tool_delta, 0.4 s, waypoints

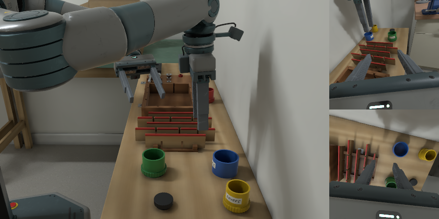R 87 321 654, 7 100 1, 6 0 -100, 56. L -53 335 839, 31 41 -86, -94 0 -34, 85. Base. Camera 427, 0 41 91, 100 0 0

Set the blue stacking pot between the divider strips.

R521524515500498503516 L500500500 B500500500
